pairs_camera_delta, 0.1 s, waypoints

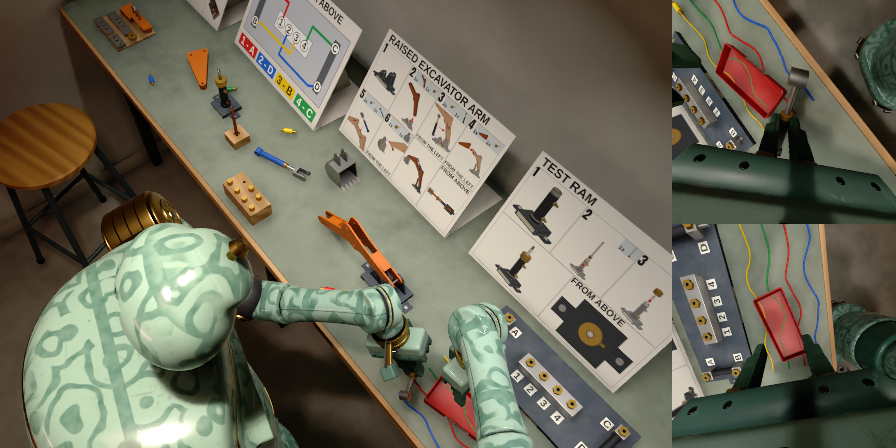R 248 303 1147, 12 65 75, -77 54 -35, 50. L 153 285 1229, 39 66 64, -87 2 50, 14. Base. Camera 1267, 0 -54 -84

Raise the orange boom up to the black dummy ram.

R: position x=+0 y=+0 z=+0 rotation rx=+0.1 ry=+0.0 rz=+0.3 | L: position x=-9 y=+2 z=-26 rotation rx=-23.6 ry=-4.6 rz=-13.7 grip=-14 | base forward=+0 left=+0 turn_left=+0.0
